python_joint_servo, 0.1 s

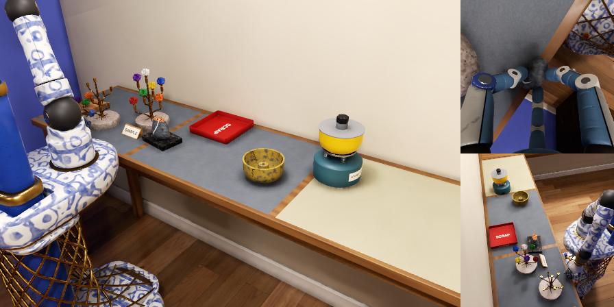R joints -73 24 -21 140 -4 13 -116, 281 233 864, 18 -2 -98, -98 11 -18, 27, tips 0 -23 146, 18 11 145, -17 11 146. Torso joints 549. Base. Camera -694 -1073 1631, 74 45 -50, 50 -86 -3
arm.servo_j([-1.271, 0.414, -0.365, 2.437, -0.063, 0.226, -2.023])
arm.gripper.move(0.027)
arm.move_thumb(0.000, -0.023, 0.146)
arm.move_index(0.018, 0.011, 0.145)
arm.move_middle(-0.017, 0.011, 0.146)
torso.move(0.549)
base.move(0.000, 0.000, 0.000)

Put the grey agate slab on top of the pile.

arm.servo_j([-1.223, 0.368, -0.351, 2.439, -0.054, 0.244, -2.041])
arm.gripper.move(0.012)
arm.move_thumb(0.000, -0.017, 0.144)
arm.move_index(0.015, 0.007, 0.144)
arm.move_middle(-0.014, 0.007, 0.144)
